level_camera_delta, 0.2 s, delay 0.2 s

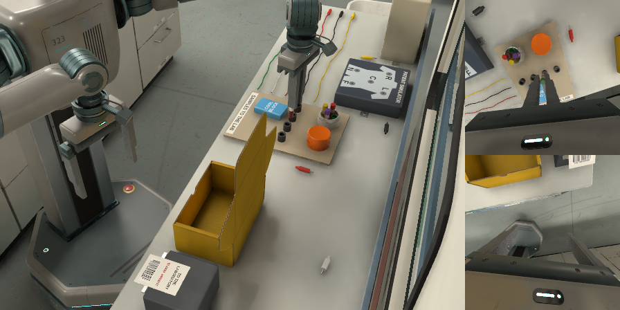R -270 799 791, 0 100 0, -65 0 -76, 128. L 163 844 1102, 0 100 0, -58 0 -81, 13. Base. Camera 956, 0 69 73, 100 0 0

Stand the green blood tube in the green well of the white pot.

R500500500 L592479513500500500497
